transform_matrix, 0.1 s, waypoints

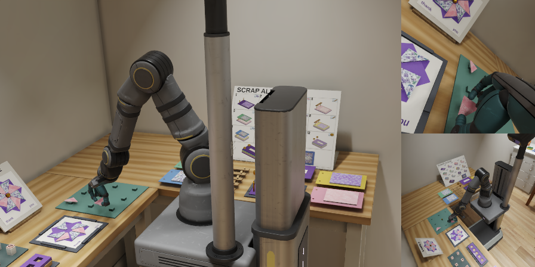R 430 -34 39, 0 -1 -100, 93 -38 0, 19, tips 14 17 91, 14 60 92, 5 37 55. Base. Camera -411 1059 734, 38 -86 -34, -92 -39 -5
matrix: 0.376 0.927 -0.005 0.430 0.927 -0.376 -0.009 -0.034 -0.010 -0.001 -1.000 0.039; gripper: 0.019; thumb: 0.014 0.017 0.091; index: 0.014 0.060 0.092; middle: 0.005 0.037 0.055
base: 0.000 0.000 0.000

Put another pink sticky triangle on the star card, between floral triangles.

matrix: 0.052 0.999 -0.006 0.451 0.999 -0.052 0.001 0.019 0.001 -0.006 -1.000 0.049; gripper: 0.004; thumb: 0.014 0.019 0.090; index: 0.015 0.054 0.090
base: 0.001 0.000 0.000
